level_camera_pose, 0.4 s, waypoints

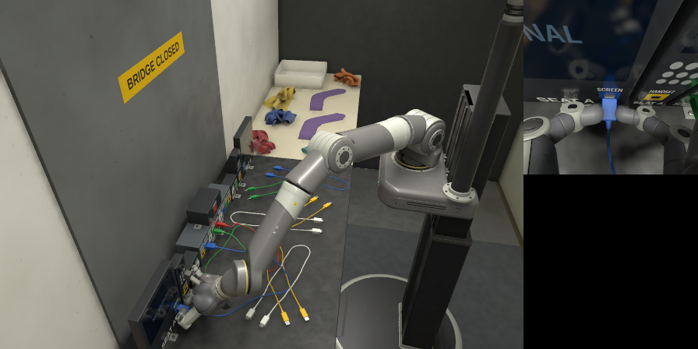R -264 997 739, -71 68 19, 25 -1 97, 13, tips 0 -21 158, 30 124 158, 0 16 160, -30 127 154. Camera 1047, -2 58 82, 100 3 0
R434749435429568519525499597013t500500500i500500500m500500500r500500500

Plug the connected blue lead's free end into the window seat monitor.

R434749435429568519524498597031t500492500i500502498m500510500r500495505
